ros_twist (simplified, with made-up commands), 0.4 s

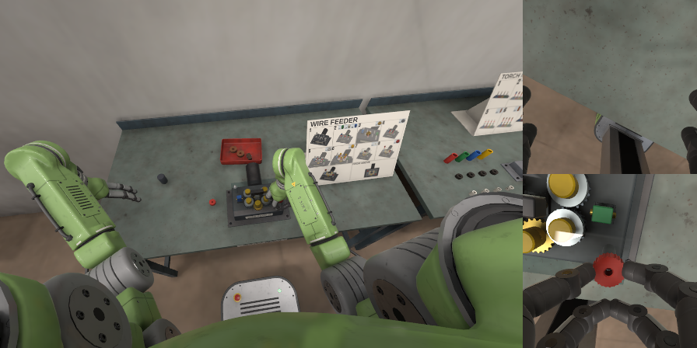R 400 -127 127, 0 0 -100, 17 -99 0, 19, tips 18 -18 145, 18 17 146, -18 4 145, -18 -5 146. L 419 424 216, 0 0 -100, 49 -87 0, 126, tips 18 74 147, 18 -74 147, -18 -74 147, -18 74 147. Base. Head -8 58. Camera 101 -8 827, 52 -8 -85, -14 -99 0

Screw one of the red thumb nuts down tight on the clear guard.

right_twist: {linear: {x: 0.005, y: 0.024, z: -0.003}, angular: {x: -0.01, y: -0.02, z: -1.38}}
right_gripper: {position: 0.004}
right_thumb: {thumb_x: 0.000, thumb_y: 0.000, thumb_z: 0.000}
right_index: {index_x: 0.000, index_y: 0.000, index_z: 0.000}
right_middle: {middle_x: 0.000, middle_y: 0.000, middle_z: 0.000}
right_ring: {ring_x: 0.000, ring_y: 0.000, ring_z: 0.000}
left_twist: {linear: {x: 0.000, y: 0.000, z: 0.000}, angular: {x: 0.00, y: 0.00, z: 0.00}}
left_gripper: {position: 0.126}
left_thumb: {thumb_x: 0.000, thumb_y: 0.000, thumb_z: 0.000}
left_index: {index_x: 0.000, index_y: 0.000, index_z: 0.000}
left_middle: {middle_x: 0.000, middle_y: 0.000, middle_z: 0.000}
left_ring: {ring_x: 0.000, ring_y: 0.000, ring_z: 0.000}
cmd_vel: {linear: {x: 0.000, y: 0.000}, angular: {z: 0.000}}
head: {pan: 0.00, tilt: 0.00}
